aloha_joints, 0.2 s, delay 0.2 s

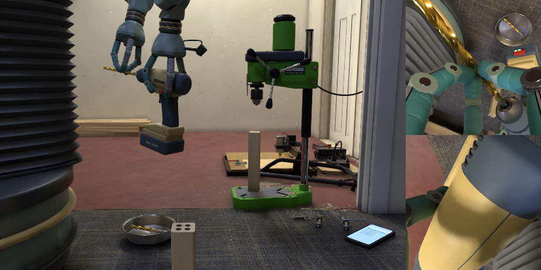R joints 73 37 -97 93 101 -77 -102, 501 -169 420, 1 15 -99, -100 -1 -1, 56, tips 0 -30 148, 32 24 147, -30 23 147. L joints 94 4 -131 63 -68 81 22, 499 34 479, -36 -6 -93, 93 5 -36, 2, tips 0 14 146, 4 -5 145, -6 -4 144. Torso joints 12. Camera -153 -961 458, 70 70 -16, 70 -71 -1
[1.645, 0.063, -2.288, 1.108, -1.189, 1.411, 0.380, 0.01, 0.000, 0.014, 0.146, 0.004, -0.005, 0.145, -0.006, -0.004, 0.144, 1.275, 0.654, -1.700, 1.625, 1.766, -1.350, -1.773, 0.39, 0.000, -0.030, 0.148, 0.032, 0.024, 0.147, -0.030, 0.023, 0.147, 0.012]

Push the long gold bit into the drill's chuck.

[1.624, 0.043, -2.260, 1.080, -1.216, 1.430, 0.390, 0.17, 0.000, -0.011, 0.130, -0.023, 0.013, 0.120, 0.021, 0.012, 0.121, 1.278, 0.661, -1.695, 1.633, 1.769, -1.348, -1.775, 0.29, 0.000, -0.003, 0.137, 0.024, 0.010, 0.145, -0.024, 0.010, 0.145, 0.013]
